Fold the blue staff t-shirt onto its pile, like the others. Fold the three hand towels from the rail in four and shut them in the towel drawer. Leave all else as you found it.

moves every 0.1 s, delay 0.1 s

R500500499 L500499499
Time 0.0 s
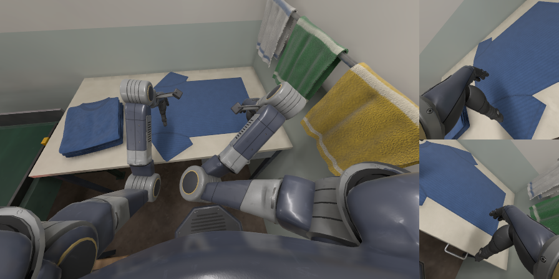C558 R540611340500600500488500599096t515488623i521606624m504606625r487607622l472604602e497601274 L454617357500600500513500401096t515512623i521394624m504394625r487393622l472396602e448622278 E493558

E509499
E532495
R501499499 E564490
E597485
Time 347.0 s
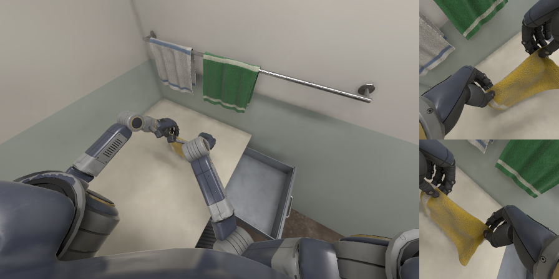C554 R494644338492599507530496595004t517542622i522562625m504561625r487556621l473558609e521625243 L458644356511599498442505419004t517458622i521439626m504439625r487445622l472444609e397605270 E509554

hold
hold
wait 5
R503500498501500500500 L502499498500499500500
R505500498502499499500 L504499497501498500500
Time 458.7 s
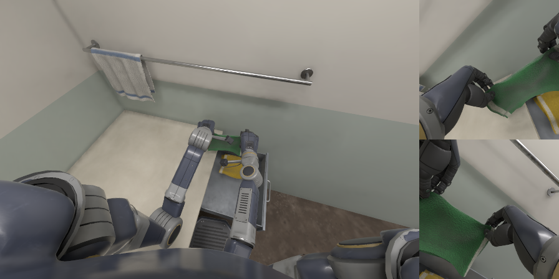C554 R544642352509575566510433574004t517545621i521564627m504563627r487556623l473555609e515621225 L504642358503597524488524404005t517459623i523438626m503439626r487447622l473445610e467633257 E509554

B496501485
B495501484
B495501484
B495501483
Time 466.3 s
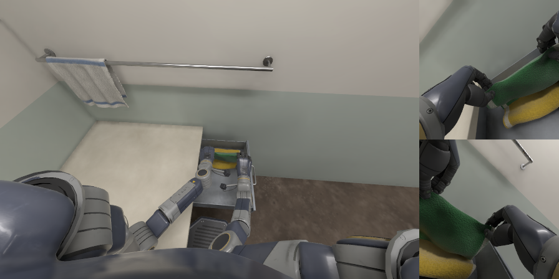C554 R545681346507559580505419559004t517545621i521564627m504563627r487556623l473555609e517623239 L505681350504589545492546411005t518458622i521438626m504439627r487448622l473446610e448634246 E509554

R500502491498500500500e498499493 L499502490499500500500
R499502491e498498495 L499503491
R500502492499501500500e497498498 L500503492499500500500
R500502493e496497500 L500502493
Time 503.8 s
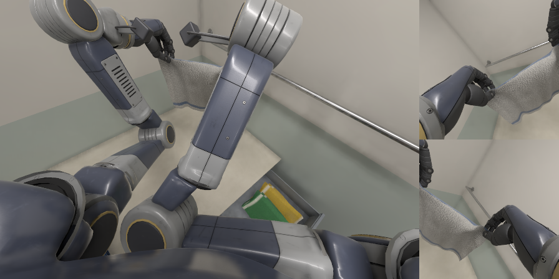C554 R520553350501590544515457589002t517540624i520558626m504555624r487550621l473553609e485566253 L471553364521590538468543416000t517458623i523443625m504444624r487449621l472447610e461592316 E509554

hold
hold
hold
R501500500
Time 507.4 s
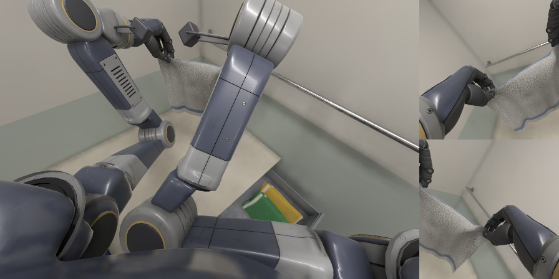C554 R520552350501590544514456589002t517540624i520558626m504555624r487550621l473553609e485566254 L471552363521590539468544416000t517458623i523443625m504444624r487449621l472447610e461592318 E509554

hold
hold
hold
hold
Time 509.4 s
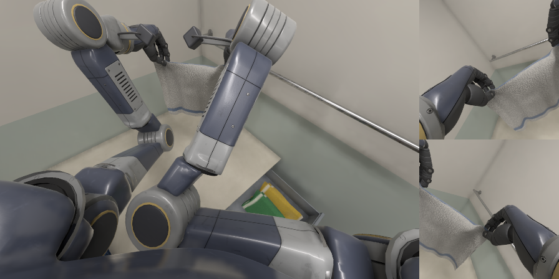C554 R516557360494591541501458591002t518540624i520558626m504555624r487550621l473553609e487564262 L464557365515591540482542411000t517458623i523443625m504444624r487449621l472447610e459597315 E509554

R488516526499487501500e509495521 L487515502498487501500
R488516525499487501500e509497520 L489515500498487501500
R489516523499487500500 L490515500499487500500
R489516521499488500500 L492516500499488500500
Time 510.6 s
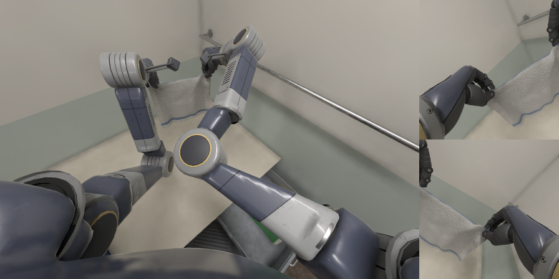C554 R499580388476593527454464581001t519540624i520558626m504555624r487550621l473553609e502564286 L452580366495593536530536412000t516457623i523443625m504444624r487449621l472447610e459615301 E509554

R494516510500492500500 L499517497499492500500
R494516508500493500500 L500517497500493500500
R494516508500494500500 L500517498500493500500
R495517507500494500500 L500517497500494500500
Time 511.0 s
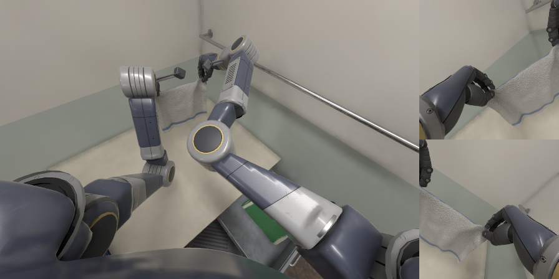C554 R495588393474594523444465576001t519540624i520558626m504555624r487550621l473553609e507566291 L451588366491593535541535416000t516457623i523443625m504443624r487449621l472447610e460620294 E509554

R496517505500494500500 L501517497499495500500
R496516504500495500500 L501516497500495500500
R497516504500496500500 L501516497500495500500
R498517503500497500500 L501517497500496500500
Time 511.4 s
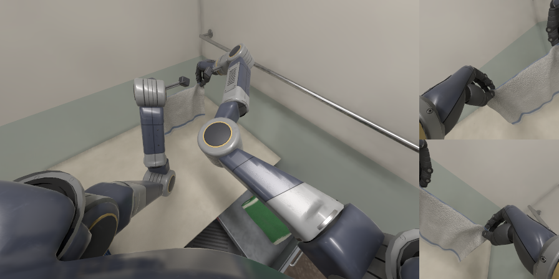C554 R493596396472594521438466571001t519540624i519558626m504554624r487550621l473553609e512568294 L451596365488594533548535419000t516457623i523443625m504443624r487449621l472447610e460624288 E509554

R498517502500497500500 L501517498500497500500
R499517501e507504505 L501517498
R500517500500499500500e505503503 L501517498500499500500
R501517499 L501517498
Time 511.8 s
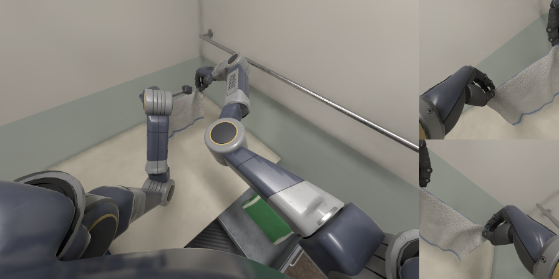C554 R492604397471594519435466568001t519540624i519558626m504554624r487550621l473553609e514570296 L451604365487594533551534421000t516457623i523443625m504443624r487449621l472447610e459628281 E509554

R502517497501499500500 L502517497500499500500
R503518495 L504518495
R505518493 L505518493
R507518491501500501500 L507518490
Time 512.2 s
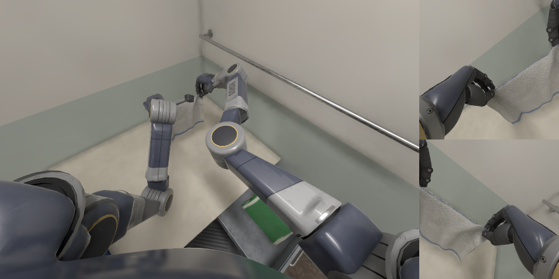C554 R492611396471594519434466567001t519540624i519558626m504554624r487550621l473553609e514574295 L452611364487594532552534422000t516457623i523443625m504443624r487449621l472447610e458630276 E509554

R508518489 L508518489501500500500
R510518487 L510518488501500501500
R511518486501500501500 L510518486501500501500
R511518486 L510518486501500501500
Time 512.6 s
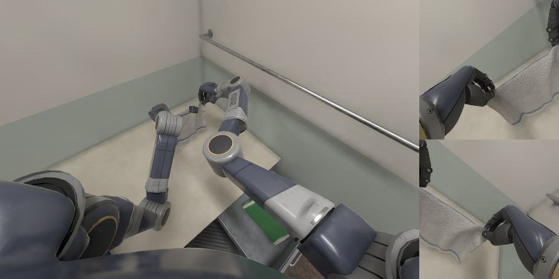C554 R496621392470593520435465567001t519540624i519558626m504554624r487550621l473553609e512581291 L456620359486593533551536422000t516457623i523443625m504443624r487449621l472447610e456633263 E509554

R510518487501500501500e497509493 L510518487501500501500
R510518488501500501500 L510518488501500501500
R509517488501500501500 L510517488501500501500
R510516488501500501500 L510516487502500501500
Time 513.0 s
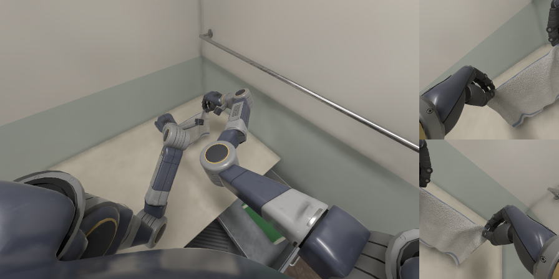C554 R500629387469592522436462567001t519540624i519558626m504554624r487550621l473553609e510586288 L460629354485592535551538423000t516457623i523443625m504443624r487449621l472447610e454634254 E509554

R510517487502500501500 L510516487502500501500
R510516486502500502500 L510517487502500502500
R510516486502500502500 L510517487502500502500
R511516487503500502500 L510516486502500502500
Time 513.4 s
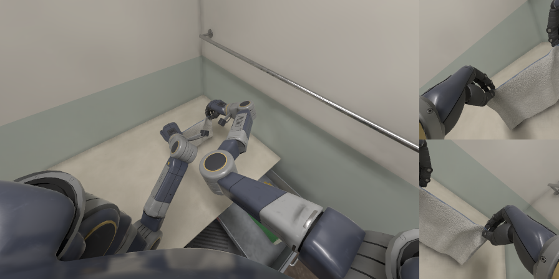C554 R504636381467591525437459566001t519540624i519558626m504554624r487550621l473553609e510592284 L464636349483591538550541424000t516457623i523443625m504443624r487449621l472447610e451634246 E509554

R510516487503500502500e501509495 L510516486503500502500
R510516486503500502500 L511516486503500502500
R511516486502500502500 L511516486503500502500
R511515486502500503500 L511515486503500502500
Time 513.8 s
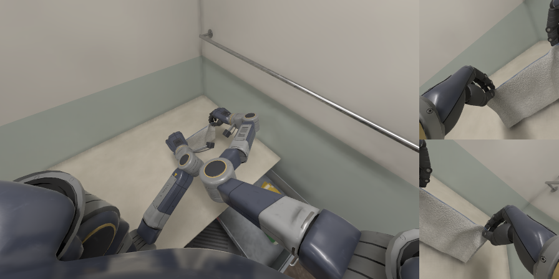C554 R508644376464589529438454564001t519541624i519559626m504554624r487550621l473553609e511597281 L468644344480589542549546426000t516457623i523443625m504443625r487449621l472447610e447633239 E509554

R511515486503500503500 L510515486502500502500
R511515486503500502500 L510515486502500502500
R510515486503500502500 L511514486503500502500
R510514487502500502500e505508497 L511514486502500502500
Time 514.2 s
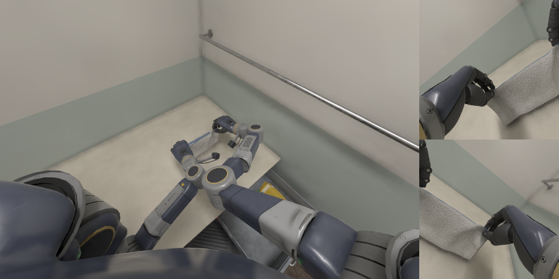C554 R512650371461586532440450562001t519541624i519559626m504555624r487550621l473553609e512601279 L472650339477587545547550427000t516457623i523443625m504443625r487449621l472447610e445633237 E509554

R511514487502500502500e505507498 L510515487502500502500
R511514487502500502500e505508497 L510514487502500502500
R511514486502500501500 L510514486502500502500
R510513486502500501500 L511513486502500502500
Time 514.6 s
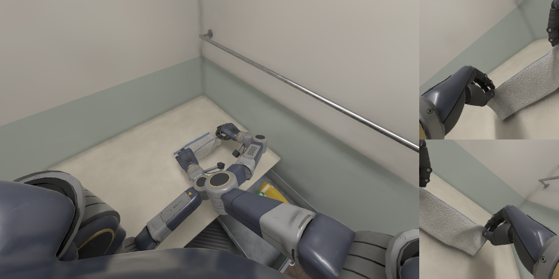C554 R517657365458584536442445560001t519541624i519559626m504555624r487550621l473553609e514605276 L477657333474584548545554429000t516457623i523443625m504443625r487449621l472447610e443632236 E509554

R510513486502499502500 L510513486502500502500
R510513487502499502500 L510513487502500501500
R510513487502500502500 L510513487502500501500
R510513486502500502500 L510513487502500502500
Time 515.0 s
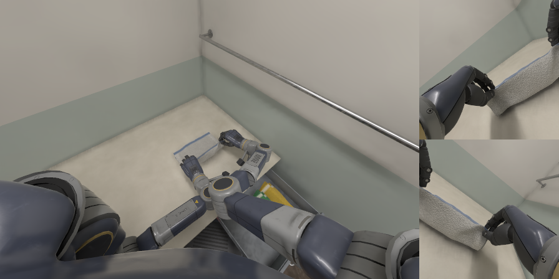C554 R522663360456581538442442558001t519541624i519559626m504555624r487550621l473553609e517610274 L481663327472581551544558431000t516457623i523443625m504443625r487449621l472447610e442632238 E509554

R511512486502500501500 L511512486
R510512486502500501500 L510512486501500501500
R510512487502500502500e507506499 L510512486502500501500
R510512487e508505500 L511512487502500502500
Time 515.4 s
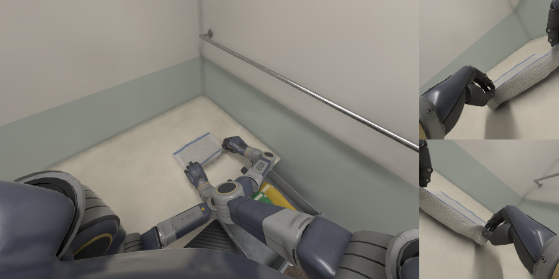C554 R526669354454579541444439556001t519541624i519559626m504555624r487550621l473553609e520613272 L486669321471579553542561433000t516457623i523443625m504443625r487449621l472447610e443633241 E509554

R510511487501500501500 L510511488
R509509488502500501500 L508510489501500501500
R507507490 L507508490
R504504494501500501500 L504504493
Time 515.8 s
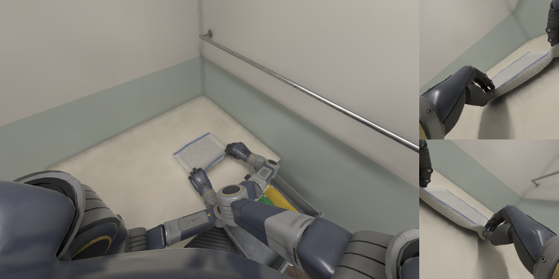C554 R530674349453577543445437555001t519541624i519559626m504555624r487550621l473553609e522616271 L490674317469577555541563434000t516457623i523443625m504443625r487449621l472447610e445634245 E509554

R502503496 L502502496500499500500
hold
hold
hold
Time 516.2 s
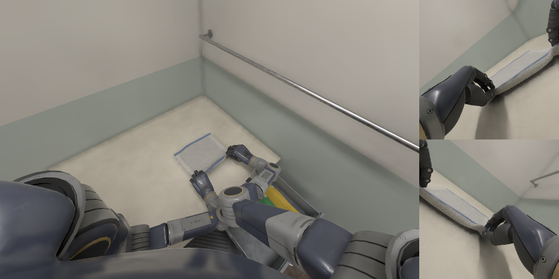C554 R531675348452577543446436554001t519541624i519559626m504555624r487550621l473553609e523617271 L491675315468577555541563435000t516457623i523443625m504443625r487449621l472447610e446634246 E509554

hold
L500500499501500500500
R499499500 L499500500
hold
hold
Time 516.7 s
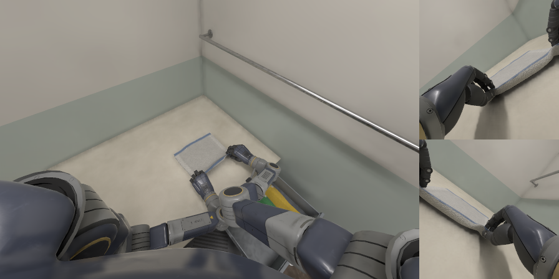C554 R531675348452577543446436554001t519541624i519559626m504555624r487550621l473553609e523616271 L491675316468577556541564435000t516457623i523443625m504443625r487449621l472447610e446634246 E509554

hold
Rt499525488i500481493m500495498r500501500 L500499498t502478490i497516494m500507497r500499500
R501499498t498513494i501489496m500499499r500504500l500504500 L501499498t500490496i497508497m500503499r500496501l500496500
Rt496498499i502497498m500504500r500508500l500505500 L501499498t499504500i498501499m500499500r500492500l500494500
R501499498t496494500i501500499m500504501r500508500l500505499 L501499498t499509501i498498499m500497500r500492500l500494500
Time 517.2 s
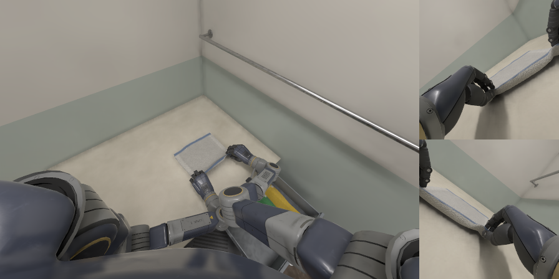C554 R531675348452577543446436554003t519540624i521559626m504556624r487555621l473556609e523617271 L491675315468577556541564435001t515458623i522442626m504443625r487445622l472443610e446634246 E509554

R501498498t495490501i501504499m500507501r500508500l499508500 L501499497t499513501i499495499m500494500r500492500l500494500
R501498497t496491501l500507500 L501498497t500511501i499495500r500496500l500494500
R502497496t498492500i500506500m500505500r500505500l500507500 L502497497i500495501m500495501r500495500l501493500
R503496495t500497500i500504500r500504500l500505500 L503496496t500504500i500496500m500496500r500495500l501494500
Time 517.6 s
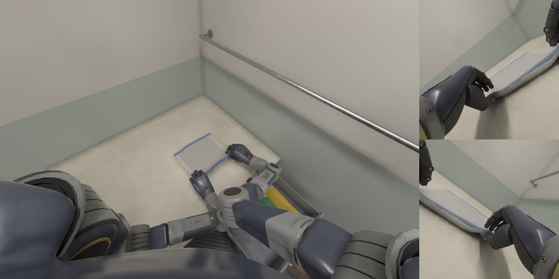C554 R531674347452577543446436554018t514530625i521562625m504563625r487562621l472564609e523617270 L491674315468577556541564435018t515471624i521437625m504437625r487438621l472436610e446634246 E509554

R503496495t501497500i500504500m500504500r500505500l500505500 L504496495i500496500m500496500l500495500
R503496494t501497500i500503500m500504500r500505500l500505500 L504496494t500503500i500496500m500496500r500496500l500496500
R503496494i500503500m500504500r500504500l500504500 L504496494t500503500i500497500m500497500r500497500l500497500
R504496495t500498500i500503500 L503496495500501500500i500498500m500498500r500497500l500497500
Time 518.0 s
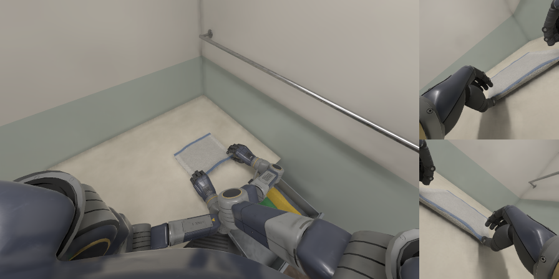C554 R533672345452577543446436554028t515525624i521568625m504568625r487569621l472571609e522617269 L493672312469577556541564435028t515474624i521432625m504432625r487431622l473429610e446634247 E509554

R502496497 L501496496
R500495498499501499500t500498500m500501500r500501500l500501500 L498496497499502500500t500502500i500498500m500498500
R500493499498502498500m500501500 L496494496498505500500r500499500
R499490499497502498500t500497500i500502500m500502500r500502500l500502500 L493491495498508499500t500502500i500498500m500498500r500498500l500498500
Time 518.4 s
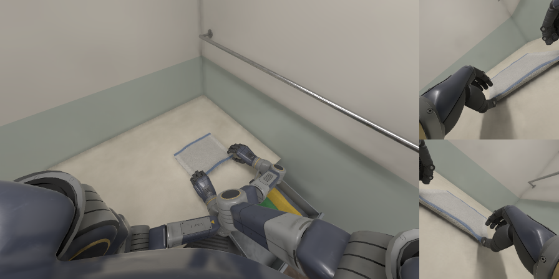C554 R534670344454578542446438556031t515524624i521570625m504570625r487570621l472572609e520616268 L493670311471578555539563432032t515476624i521430625m504430625r487430622l472428610e443633244 E509554

R499487499496504498500m500502500l500502500 L492487493497510498500
R499485499495505497500t500498500i500503500m500503500r500503500l500503500e484489499 L490485493497512498500t500503500i500498500m500498500r500498500l500497500
R499485500494504496500 L490485493497513498500i500498500r500498500
R499486500494504496500t500497500i500502500m500502500r500503500l500503500 L491486494496514499500t500503500i500497500m500497500r500497500l500498500
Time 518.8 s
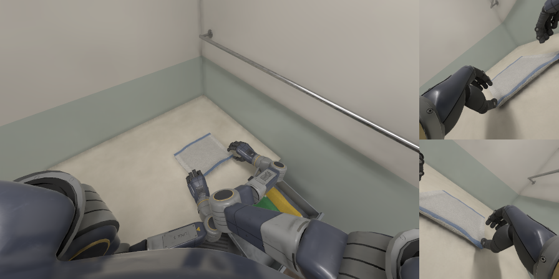C554 R534664344460583539447445564037t514521624i521573625m504573625r487573621l472575609e514612268 L489664309483582555528558423037t515479624i521428625m504428625r487427622l472425610e433629230 E509554

R499487500495505497500 L492487494496514499500
R499487500495505497500t501497500i500502500m500502500r500502500l500502500 L492488495497513498500t500502500i500498500m501497500r500498500l500498500
R499488500495504496500m500502500 L493489495497513498500
R499489500495505496500t500498500i500502500m500503500r500502500l500502500 L494490496497513498500t500502500i500498500m500498500r500498500l500497500
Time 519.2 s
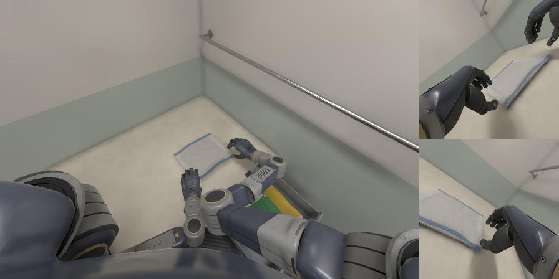C554 R534659344468588534449453572042t515518624i521575625m504575625r487576621l472578609e509608266 L486659306496585552512552416042t514481624i521425625m504424625r487424622l472423610e421620221 E509554

R500491499495507497500 L495491498497513499500
R499492498495508498500t500498500i500502500m500502500r500502500l500502500 L496492499497513499500t501503500i500498500m500498500r500498500l500498500
R497493498495511498500 L494493502497513499500m500499500
R496493497495513498500t500498500i500502500m500502500r500502500l500502500e480480492 L491493506497512500500i500498500m500498500r500498500l500498500
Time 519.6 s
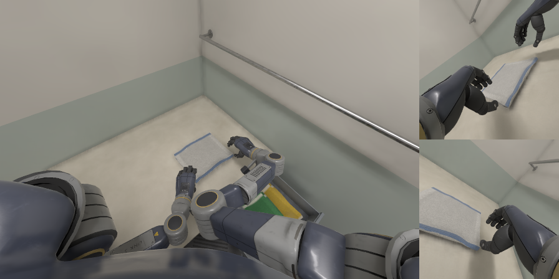C554 R533656344475592531457461582046t515516624i521577625m504578625r487578621l472580609e502603263 L484656307508588547495548412046t515484624i521423625m504422625r487422622l472420610e412613218 E509554

R495493496495513499500m500501500 L489493509497512500500m500499500
R493493495495512499500t500498500i500502500m500502500r500502500l500502500 L487494511498513500500t500502500i500498500m500498500r500498500
R492494494495512498500m500501500 L487495513498513500500m500499500
R493496494495512498500 L488495514498512500500
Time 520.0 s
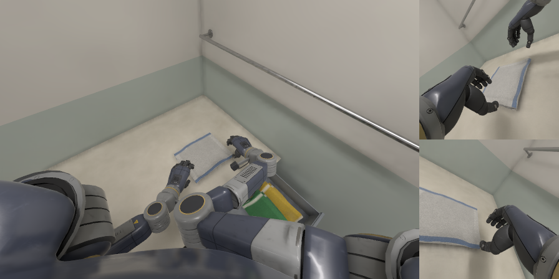C554 R530653342483595528474469591050t515515624i522579625m504580625r487580621l472582609e494593258 L479654312517590541477544413050t515486624i521421625m504421625r487420622l472419610e403606220 E509554

R496498496497508499500 L493496509499507500500e494494502
Le515503481
Le524507474
Le524507476
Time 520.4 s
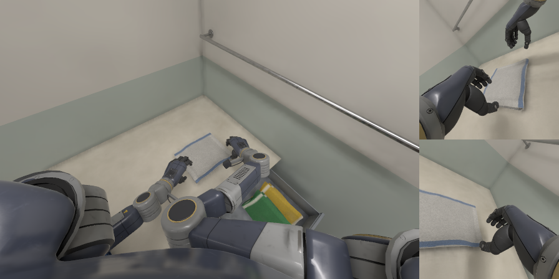C554 R530653341486595526480471594050t515514624i522579625m504580625r487580621l472582609e492590255 L478653314519590539472543414051t515486624i521421625m504420625r487420622l472419610e407606216 E509554

Le522505480
Le520504484
Le519504486
Le518503487
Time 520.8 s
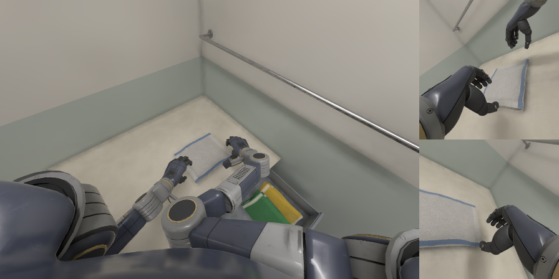C554 R529653341486596526480471594050t515514624i522579625m504580625r487580621l472582609e492590256 L477653314519590539472543414051t515486624i521421625m504420625r487420622l472419610e416608208 E509554

Le518503489
Le517502490
Le516502491
Le516502492
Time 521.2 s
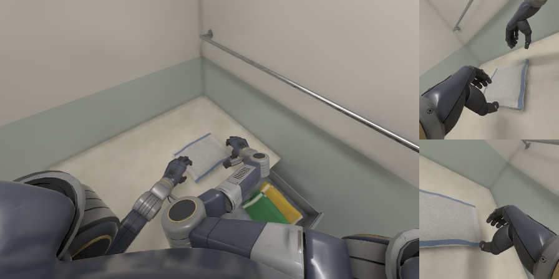C554 R529653341486595526480471594050t515514624i522579625m504580625r487580621l472582609e491590256 L477653314519590539472543414051t515486624i521421625m504420625r487420622l472419610e423609203 E509554

Le517502492
Le517502493
Le517501493
Le518501494
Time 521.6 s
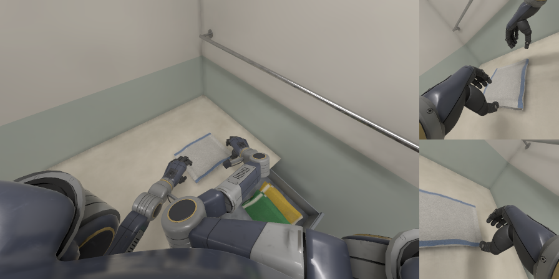C554 R529653341486595526480471594050t515514624i522579625m504580625r487580621l472582609e491590256 L477653314519590539472543414051t515486624i521421625m504420625r487420622l472419610e431610200 E509554

Le519501494
Le520502494
Le521501495
Re502506495 Le517501496
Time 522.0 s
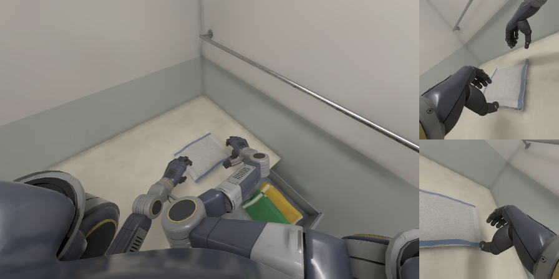C554 R529653341486595526480471594050t515514624i522579625m504580625r487580621l472582609e491589256 L477653314519590539472543414051t515486624i521421625m504420625r487420622l472419610e440610197 E509554

Re506520485
Re512531477
Re516534475 L500499499
Re519534477
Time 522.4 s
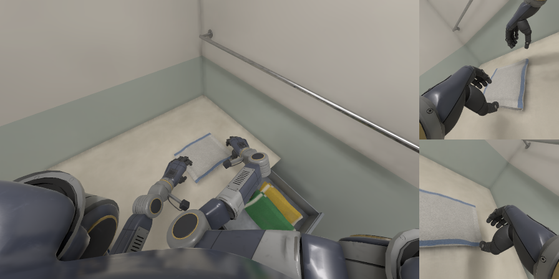C554 R529653341486596526480472594050t515514624i522579625m504580625r487580621l472582609e496601247 L477653314519590539472543414051t515486624i521421625m504420625r487420622l472419610e442610197 E509554

Re522533478
Re525531479
Re528529481
Re531528483
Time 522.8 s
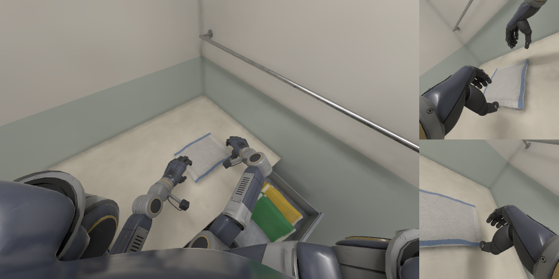C554 R529653341486596526480471594050t515514624i522579625m504580625r487580621l472582609e507615238 L477653314519590539472543414051t515486624i521421625m504420625r487420622l472419610e442610197 E509554

Re533526485
Re535524487
Re537522489
Re538519491
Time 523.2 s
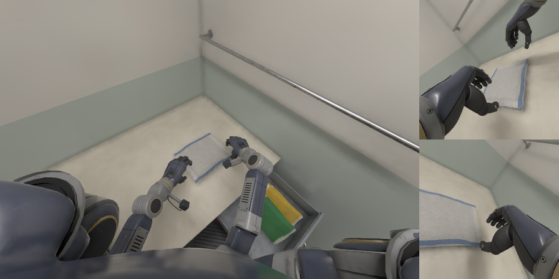C554 R529653341486596526480472594050t515514624i522579625m504580625r487580621l472582609e522626232 L477653314519590539472543414051t515486624i521421625m504420625r487420622l472419610e442610197 E509554

Re540517493
Re541515495
Re542512497
Re542509499
